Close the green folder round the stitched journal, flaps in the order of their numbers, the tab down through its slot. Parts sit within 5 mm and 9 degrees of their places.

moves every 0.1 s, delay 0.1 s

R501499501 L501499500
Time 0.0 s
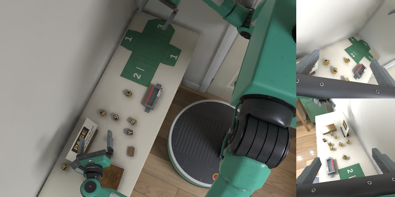C572 R500767417447549431419494558110e605779419 L447788305496534594592464517110e532751216

L502499501
R502499500 L503501501498501503500
L505504501496504506500
L506508502494506509500
L508511502491508513500
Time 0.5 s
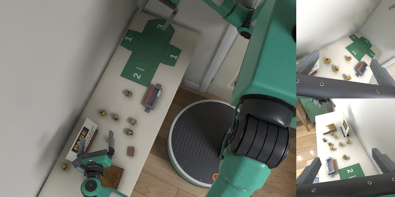C572 R500767417447549431419494558110e605779419 L448790306497538593594470515110e532751216

L510514501489511517500
L511517500487514521500e493492495
L512520498485517524500e491489493
L514522496483521526500
L514523493482525528500
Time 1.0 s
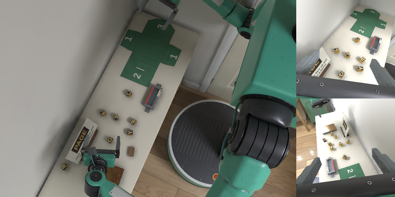C572 R500767417447549431419494558110e605779419 L453800305502558581599509491110e530747214

L513523490481529531500
L512523487481533532500e491486492
L511522483480537533500e490484491
L509520480479541534500e491484491
L507517479479544533500e491484492
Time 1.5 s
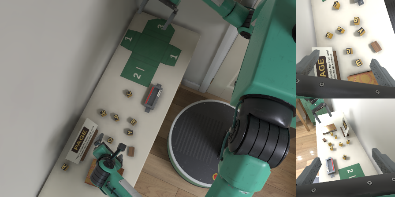C572 R500767417447549431419494558110e605779419 L459813298500584554554545429110e526740209

L506514478478548532500e492483492
L505510477477551531500e493482491
L504505478477553530500e493482491
L504502480476554528500e494482491
L505499482475556526500e495481491
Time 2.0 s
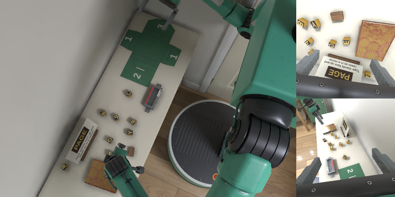C572 R500767417447549431419494558110e605779419 L462819286481595524448511415110e522730204

L508497483474557525500e496480491
L512497484473557523500e497480491
L515496487473556521500e497480492
L518494490473555519500e498480492
L521492493474554518500e499480492
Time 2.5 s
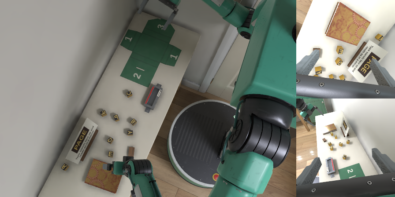C572 R500767417447549431419494558110e605779419 L468818277457589513412455513110e520719199

L523491495475551517500e500481492
L525490497476548516500e500482493
L525489499479545515500e501482494
L526489501481542514500e502483494
L527489502482538513500e501485495
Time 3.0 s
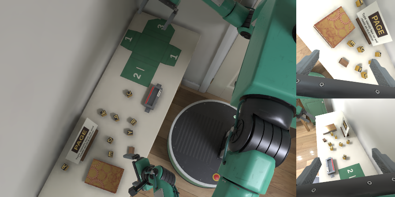C572 R500767417447549431419494558110e605779419 L480813275445581522479461590110e520708195

L526489502484534512500
L524489502486531512500
L523490502488527510500
L521491503491522508500
L518492502493519507500
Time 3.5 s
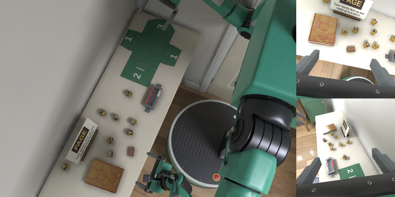C572 R500767417447549431419494558110e605779419 L493807276445576535541488591110e522701192

L515494502494515506500
L510495502496510505500
L507497502498506503500
L504498501499503501500
hold
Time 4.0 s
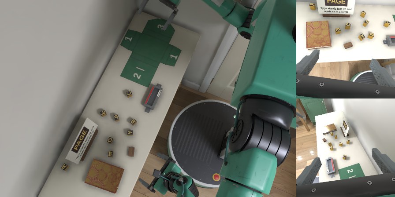C572 R500767417447549431419494558110e605779419 L499805277446574540560500580110e523698191

hold
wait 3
L502498501
hold
hold
R500513503500506498493 L502499500
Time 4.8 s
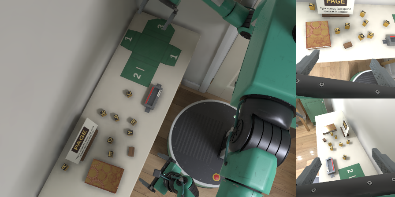C572 R500767417447549431419494558110e605779419 L499805277447574540560500580110e523697191

R499527505501513496487
R500536506502515496500
R500539507502515496493
R499542508501515496500
R499545508501515495493
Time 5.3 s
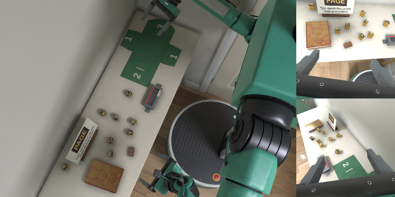C572 R499784420436554445434498575090e612780410 L499805276447574540560500580110e523697191

R499547508502515495500
R499547508502515496494
R500547508502515496500
R501546508502515495493
R500544507501515495500
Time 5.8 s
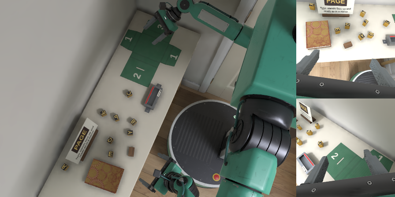C572 R498810424428561466457500591070e617781397 L499805277447574540560500580110e523697191

R500543507501515495500
R500542507502512496500
R501542507501509497500
R501541507501508498500
R501539506501507498500
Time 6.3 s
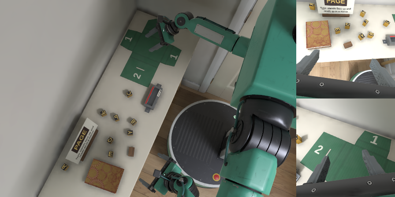C572 R498834427428567484479501598070e614780387 L499805276447574540560500580110e523697191

R501533505501507498500
R501525504501507498500
R501514502
R501504501500502499500
hold
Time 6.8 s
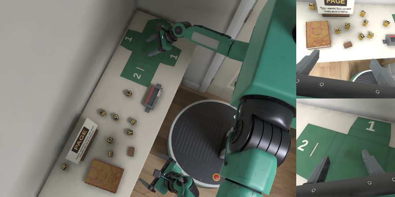C572 R498848429428569492489500599070e610780384 L499805277447574540560500580110e523697191

hold
hold
hold
R502498501
hold
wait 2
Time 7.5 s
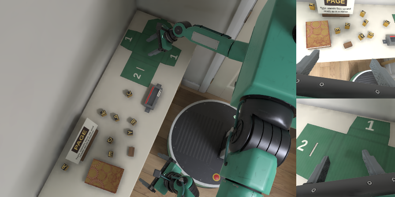C572 R498848429429570493490500599070e610780384 L499805277447574540560500580110e523697191

R501510502 L501499501500500500494
R500520503500499500500 L501499501500500500488
R500519503
R500512501 L501499501500500500494
R500506495
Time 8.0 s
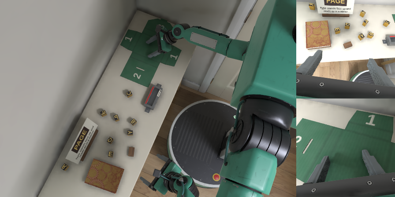C572 R498855430429570492489500599070e608780387 L499805277447574540560500580092e523697191

R499502487 L502499500500500501494
R497501480
R495501476 L501500500500500500493
R496501479
R498500483e501499492 L500499501500500500494
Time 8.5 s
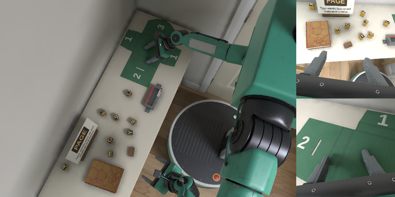C572 R495855422428569492489499599070e607780382 L499805276447574540560500580079e523697191

R500493491e507500500 L501498501
R501484496499499500488e510500504 L502498501499500500494
R500477491500497500500e509499499
R500475481500494499479 L501499500500500500494
R498472468500492499500e509498491
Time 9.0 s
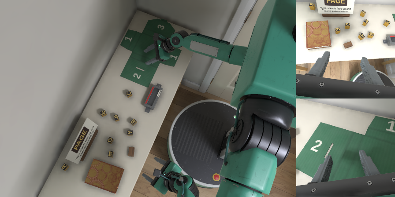C572 R495848415429570490486500599048e610779380 L499805277447575540560500580061e523697191

R497472459501492499488e512499494 L501500500500500500494
R497473455501493499500e514499499
R497475455500493500496e510499498 L501498501500500500494
R498478456500492499500e507499501 L501498501
R499479458500492499496e504499498 L501499500500500500494
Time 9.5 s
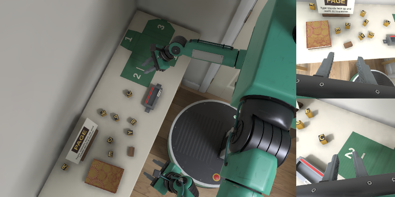C572 R492834392433572481472499596030e616779377 L499805276447575540560500580049e523697191

R500479458500492499500e503500499
R500479456500492499497e502500500 L501499500500500501494
R500480454500492499500e499499496
R501480453500492499496e497499495 L502499501500500500494
R501480453501492499500e496500499
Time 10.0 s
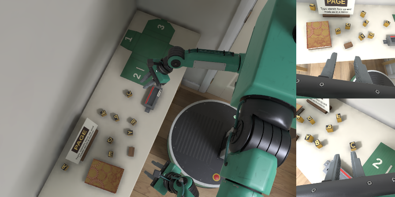C572 R491824368438574472458499591019e617778376 L499805276446574540560500580031e523697191

R501481453501493499496e493501503 L501499500500500500493
R501482455500493499500e491502504
R501482455500492499497e488502504 L501499501500500500494
R502484457500492499500e486501502 L501499501
R502485459500492499497e484501504 L501499501500500500494
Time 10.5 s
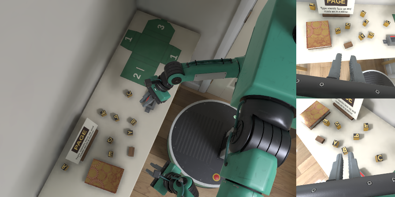C572 R491814343444575465446499584012e614779376 L499805276447574540560500580018e523697190

R502485462500492499500e481502507
R503486464500492499500e480502508 L501499500500500500496
R503488468500492499500e479501507
R502490473500492499493e479500506 L501499501500501501494
R502491477500492499500e479500507
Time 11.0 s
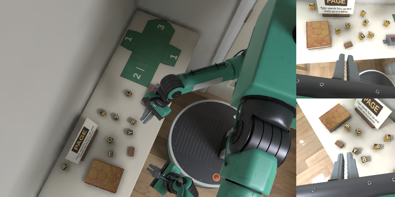C572 R491807323452577458434499575000e604779380 L499805276447574541560500580000e523697190

R503493483501493499500e483500505 L502499500500500500500
R502496491e490499502
Re496499500
L501499501
R502499501
hold
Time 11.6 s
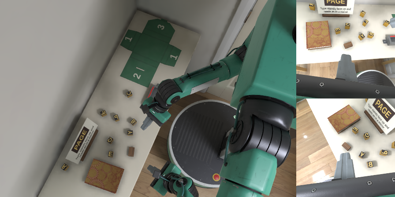C572 R492805316456578455429499570000e597779382 L499805276447574541561500580000e523697190

hold
Re495501505
Re489501516
Re485501523
R501499501
Re494500507
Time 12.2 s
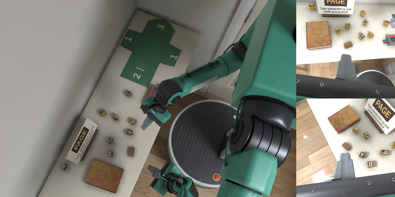C572 R492805316456578456429499570000e594780388 L499805276447574541561500580000e523697190

hold
hold
hold
hold
B500501499
